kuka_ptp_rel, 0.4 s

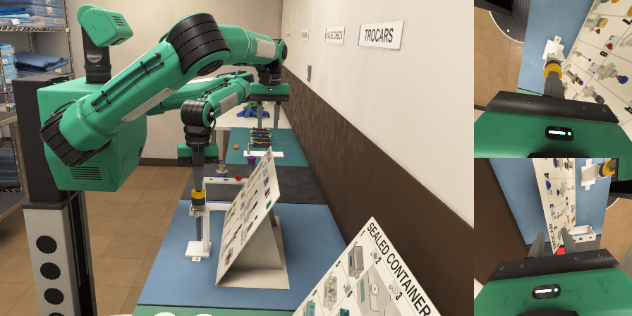R joints 126 17 -108 91 -56 85 -24, 555 -18 371, 0 0 -100, -100 -1 0, 36. L joints 100 1 -91 111 98 -85 30, 360 -120 211, 0 0 -100, 98 17 0, 0. Torso joints 679. Base. Camera 487 -1124 623, -2 95 -31, 100 3 2

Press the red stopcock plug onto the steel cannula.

L: PTP_REL {A1 0.01, A2 -0.03, A3 0.03, A4 -0.14, A5 0.03, A6 -0.04, A7 -0.10}
